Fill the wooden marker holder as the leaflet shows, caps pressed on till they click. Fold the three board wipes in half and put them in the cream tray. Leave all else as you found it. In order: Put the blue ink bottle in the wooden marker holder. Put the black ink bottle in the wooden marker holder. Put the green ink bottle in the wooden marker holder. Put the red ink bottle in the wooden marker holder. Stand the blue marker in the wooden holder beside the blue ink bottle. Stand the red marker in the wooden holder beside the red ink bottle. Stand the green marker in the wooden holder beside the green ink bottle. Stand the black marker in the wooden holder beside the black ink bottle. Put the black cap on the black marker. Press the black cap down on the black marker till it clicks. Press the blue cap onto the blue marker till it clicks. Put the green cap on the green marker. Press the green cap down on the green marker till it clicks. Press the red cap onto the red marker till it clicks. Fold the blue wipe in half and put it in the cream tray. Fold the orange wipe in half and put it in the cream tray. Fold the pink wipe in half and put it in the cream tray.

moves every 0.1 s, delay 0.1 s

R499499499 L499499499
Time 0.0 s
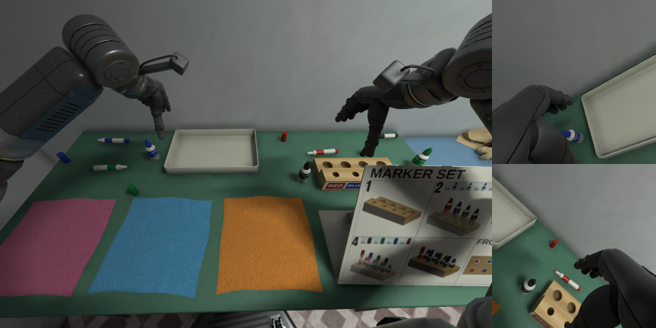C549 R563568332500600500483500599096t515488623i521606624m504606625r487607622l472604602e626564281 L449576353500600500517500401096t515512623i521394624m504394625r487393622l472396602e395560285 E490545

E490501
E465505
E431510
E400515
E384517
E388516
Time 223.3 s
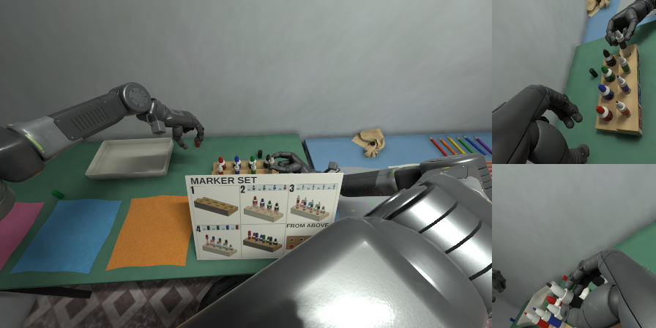C552 R526639360400499495495499600019t515529624i524564625m506563625r490543556l478542551e610583304 L456614362500600499421500439030t515476624i524430626m507431626r490460566l479461559e408551278 E470552

Rt500497500r501497505l500499503
Rm500502500r500498506l501498505
Rl501500503
Rl500500503
Rr500500502l500500502
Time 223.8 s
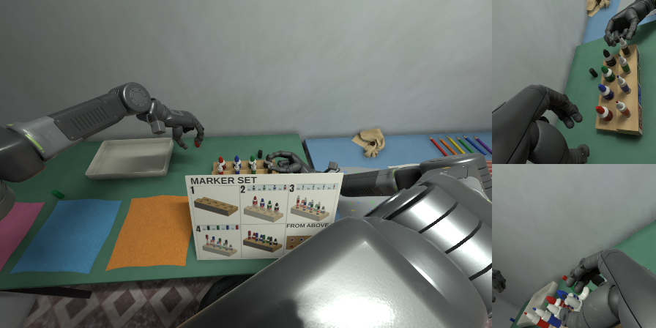C552 R526639360400499495495499600028t515525624i524568625m506568625r490540563l478540556e610583304 L456614362500600499421500439030t515476624i524430626m507431626r490460566l479461559e408551278 E470552

Rr500500502
Rr500500502
Rr500500502l501500501
hold
R500497499t500498500i500502500m500502500
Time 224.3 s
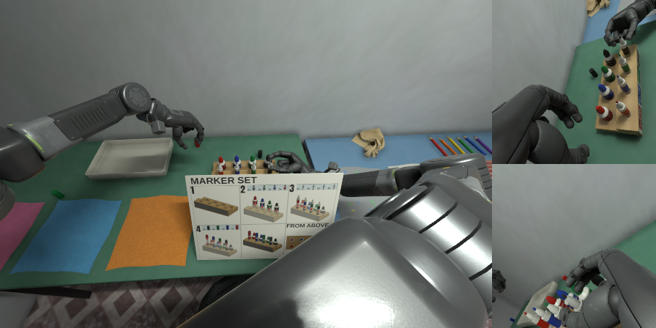C552 R526639360400499495495499600028t515525624i524568625m506568625r490540565l478540559e610583304 L456614362500600499421500439030t515476624i524430626m507431626r490460566l479461559e408551278 E470552

R502494499l500499501
R505489500501500500500
R509481500
R511475501
R510472501500500499500
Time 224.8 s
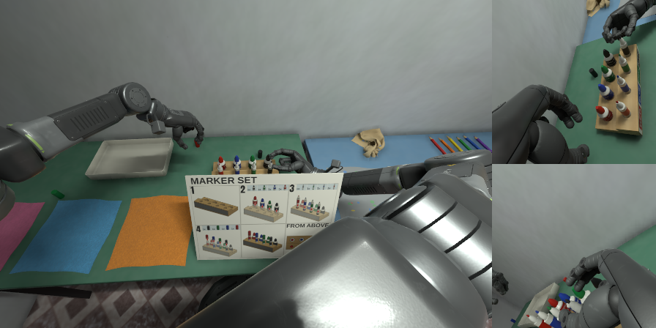C552 R529634360400499495495498600032t514523624i524570625m506570626r490540566l478539560e612577305 L456614362500600499421500439030t515476624i524430626m507431626r490460566l479461559e408551278 E470552

R505473502501499497500
R499476503502498495500
R492481506503497492500
R487487508504496489500
R484492510505496486500
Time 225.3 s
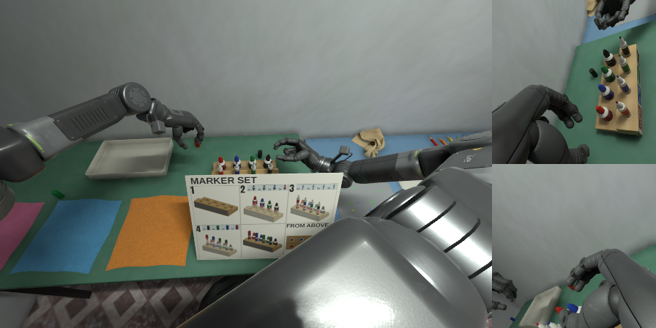C552 R529624363401508493492496600032t514523624i524570625m506570626r490540566l478539560e615566306 L456614362500600499421500439030t515476624i524430626m507431626r490460566l479461559e408551278 E470552

R482496511506496484500
R482497512506496483500
R484497513507496482500
R487496514508497482500
R490495514508498482500
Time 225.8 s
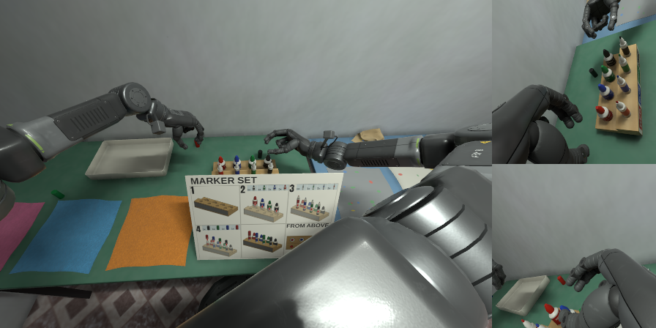C552 R521624369407535488483489598032t514523624i524570625m506570626r490540566l478539560e614564308 L456614362500600499421500439030t515476624i524430626m507431626r490460566l479461559e408551278 E470552

R492494514508499483500
R495494515508499483500
R497495515508499483500
R498496514508500484500
R499496513507500486500
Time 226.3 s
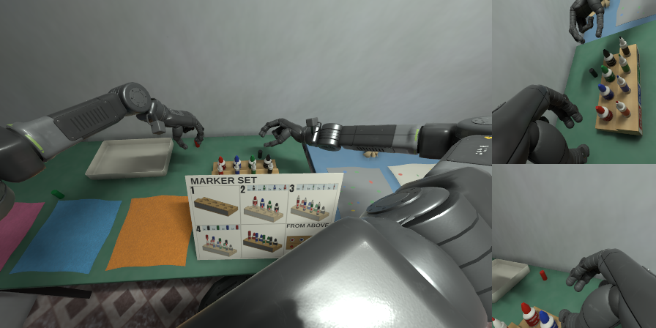C552 R519623376420559491477483596032t514523624i524570625m506570626r490540566l478539560e613563310 L456614362500600499421500439030t515476624i524430626m507431626r490460566l479461559e408551278 E470552

R499498510506500489500
R500498509505500490500
R499500507504500491500
R499499506504499492500
R499501506504498492500
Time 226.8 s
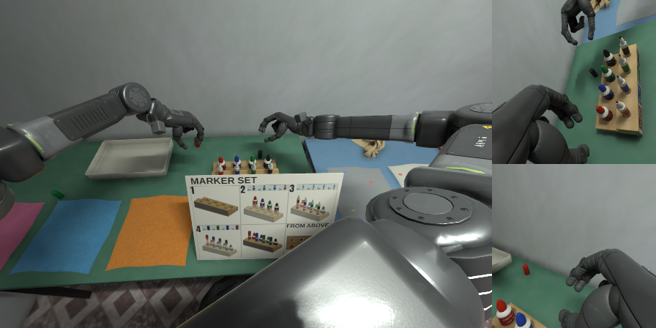C552 R519623382434575498473479594032t514523624i524570625m506570626r490540566l478539560e610558315 L456614362500600499421500439030t515476624i524430626m507431626r490460566l479461559e408551278 E470552

R499502507504498490500
R499502507504498489500
R499502507504497487500
R499504507504495485500
R499503508505494483500
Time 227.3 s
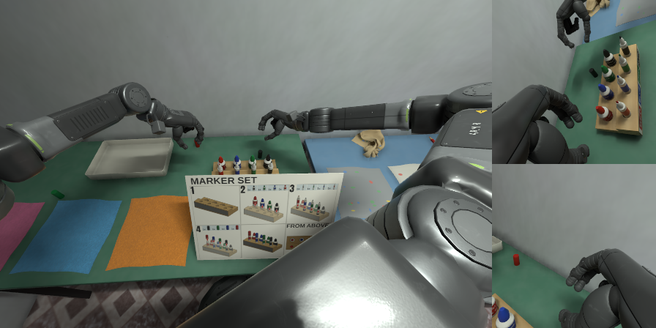C552 R520626386448586501465478591032t514523624i524570625m506570626r490540566l478539560e604550321 L456614362500600499421500439030t515476624i524430626m507431626r490460566l479461559e408551278 E470552

R500502508504493482500e479476517
R500500506504492482500e484482512
R500499504503491483500e486488510
R500499501502490483500e485489510
R500498501501490484500
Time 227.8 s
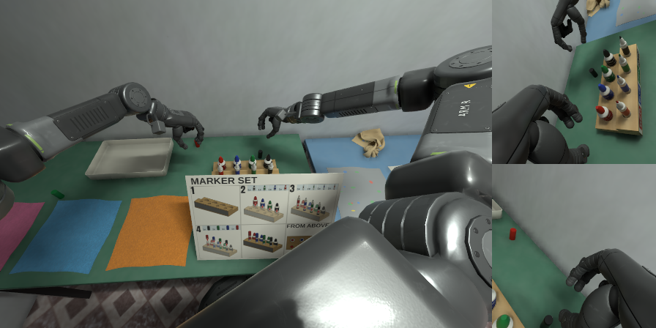C552 R521627390475597501448485584032t514523624i524570625m506570626r490540566l478539560e596542327 L456614362500600499421500439030t515476624i524430626m507431626r490460566l479461559e408551278 E470552

R500498500501489485500
R500498499501488487500e489495507
R499502499500487489500e492502506
R499506499499487491500e494510506
R498510499499488494500e494514506
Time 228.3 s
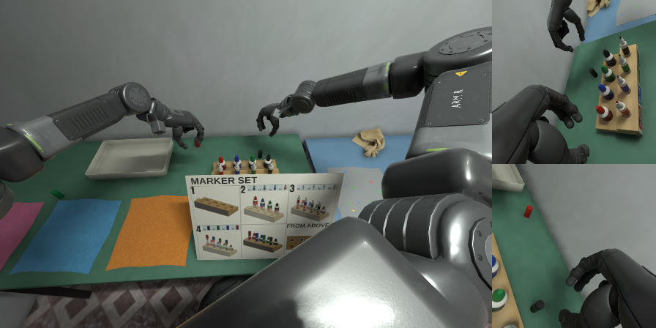C552 R522628391497600499431498572032t514523624i524570625m506570626r490540566l478539560e591540331 L456614362500600499421500439030t515476624i524430626m507431626r490460566l479461559e408551278 E470552

R497513500499488496500e497519504
R496515500499488498500e496523505
R496515501500488499500e496524505
R496515502500488500500
R496515503501489501500
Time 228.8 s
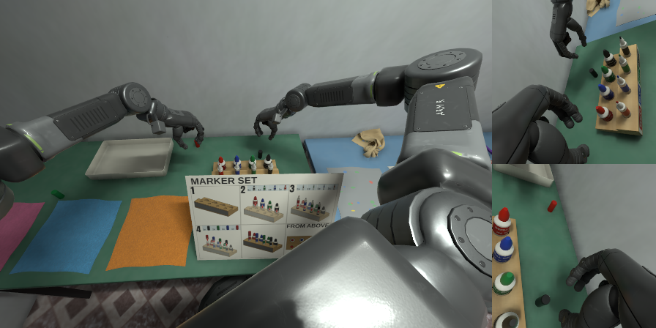C552 R521635391502600497418503557032t514523624i524570625m506570626r490540566l478539560e589550333 L456614362500600499421500439030t515476624i524430626m507431626r490460566l479461559e408551278 E470552

R495514503502490502500
R495513503502491502500
R496510502502493502500
R498506501502495501500
R499503500
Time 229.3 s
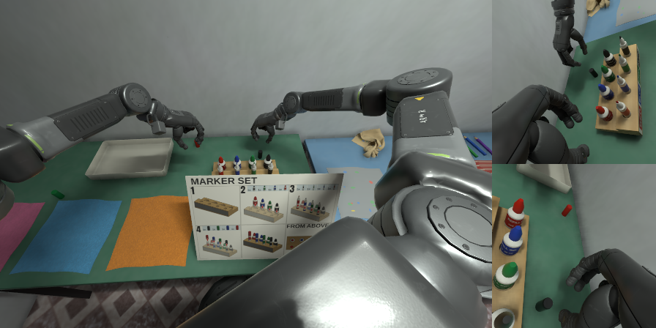C552 R519642393500600500410500544032t514523624i524570625m506570626r490540566l478539560e587557334 L456614361500600499421500439030t515476624i524430626m507431626r490460566l479461559e408551278 E470552

hold
hold
hold
R499500498
R499503498
R499507497
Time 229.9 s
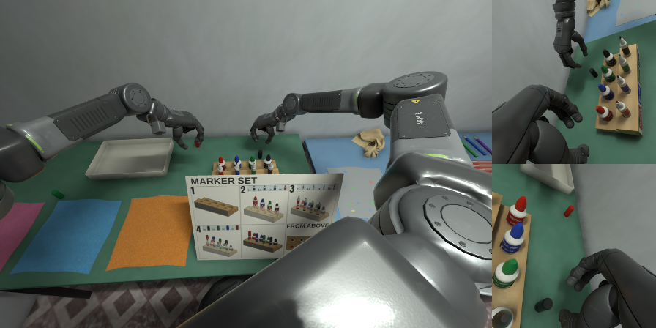C552 R518643394500600500410500543032t514523624i524570625m506570626r490540566l478539560e586558334 L456614362500600499421500439030t515476624i524430626m507431626r490460566l479461559e408551278 E470552

R500511497
R499514497
R499517496
R498517496500499500500
R500518497
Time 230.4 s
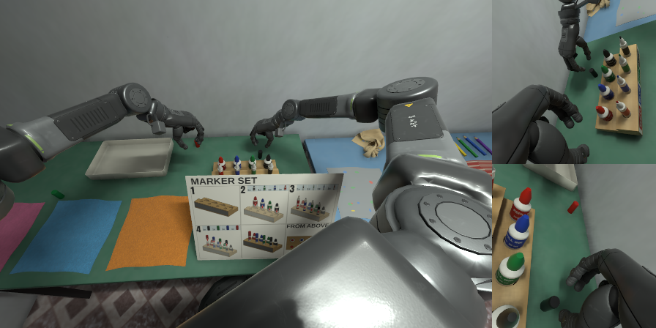C552 R518650393500600500409500543032t514523624i524570625m506570626r490540566l478539560e584562335 L456614362500600499421500439030t515476624i524430626m507431626r490460566l479461559e408551278 E470552

R499518497
R499517497
R499516497
R500513498
R500509498
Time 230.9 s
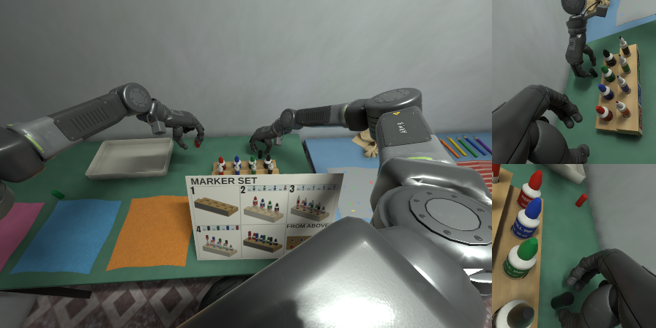C552 R518659392500600500409500542032t514523624i524570625m506570626r490540566l478539560e582568335 L456614361500600499421500439030t515476624i524430626m507431626r490460566l479461559e408551278 E470552

R500505499e496504501
Re497501501
hold
R499498499
hold
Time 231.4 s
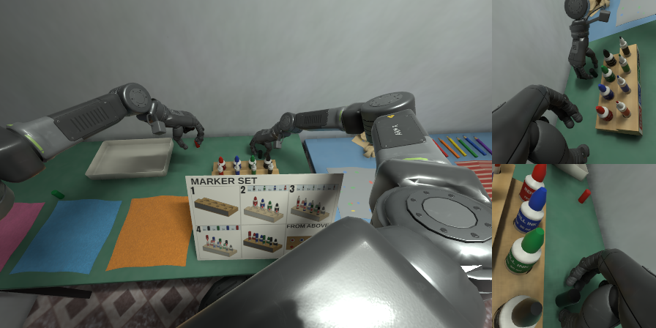C552 R518662392500600500409500542032t514523624i524570625m506570626r490540566l478539560e581569335 L456614362500600499421500439030t515476624i524430626m507431626r490460566l479461559e408551278 E470552

hold
Rt501505500i500496500m500494500
hold
Ri500496500
Rt500504500i500496500m500494499
Rt500503500i500496500m500494500
Rt500503500i500496500
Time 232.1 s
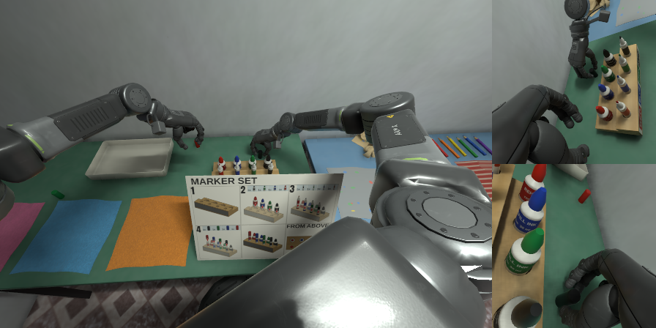C552 R518662392500600500409500542020t515529624i524565625m506563625r490540566l478539560e581569335 L456614362500600499421500439030t515476624i524430626m507431626r490460566l479461559e408551278 E470552

Rt500503500i500496500m500495500
Rt500504500i500496500m500494500
Rt500499500i500495500m500499499
Rt500501500i500499500m500498499
R500499498t501510498i499497499m499496498r500500499l501500499
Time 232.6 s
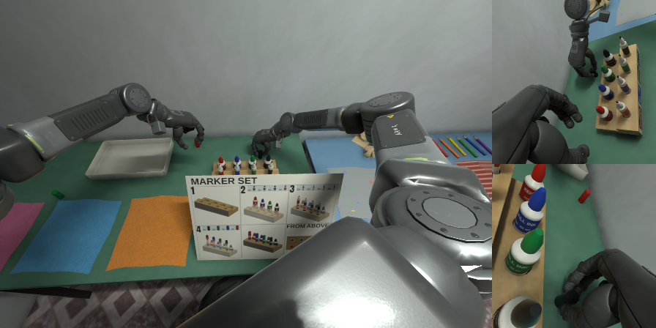C552 R518662392500600500409500542014t515529625i524560626m507558626r490540566l478539560e581569335 L456614362500600499421500439030t515476624i524430626m507431626r490460566l479461559e408551278 E470552

Rt501518495i499495498m499493497r500500497l501500497
Rt501516495
Ri499492498m500492497r500500497
Rr500500497l501501497
Ri498492497
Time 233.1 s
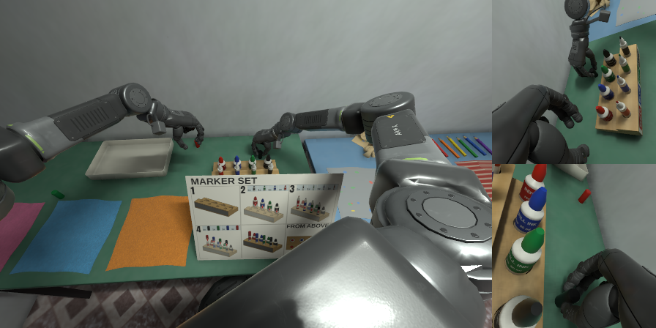C552 R518662392500600500409500542011t516533624i524560626m506558626r490540563l479539557e581569335 L456614362500600499421500439030t515476624i524430626m507431626r490460566l479461559e408551278 E470552

Rr500500497
Rr500501497l500500498
R500495499
R500491499i499493498r500501497l500500498
R500483499
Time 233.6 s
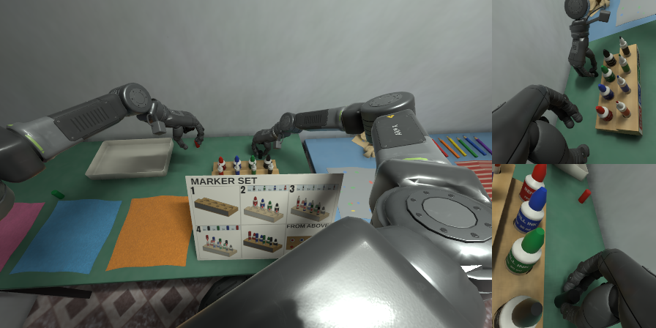C552 R518661392500600500409500542011t516532624i524559625m506557626r490541559l479540553e582568335 L456614361500600499421500439030t515476624i524430626m507431626r490460566l479461559e408551278 E470552

R499477498
R499471498t500514496r500501499l500501499
R499467498
R500465499499501500500e508480499
R500465499r499501499l500501499e508481498
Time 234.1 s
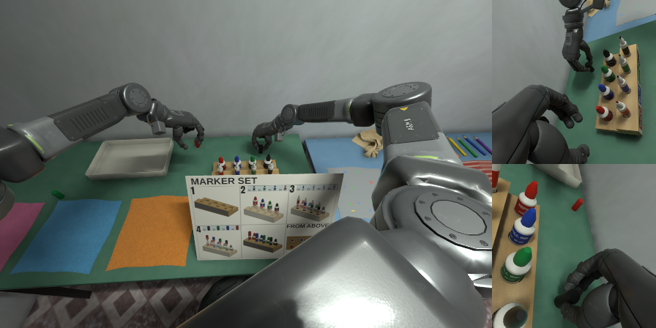C552 R518649392500600500409500542011t516532624i524559625m506557626r490542557l478541551e586560334 L456614361500600499421500439030t515476624i524430626m507431626r490460566l479461559e408551278 E470552

R500466496e508480497
R501466493
R503468488
R504471484
R505472480
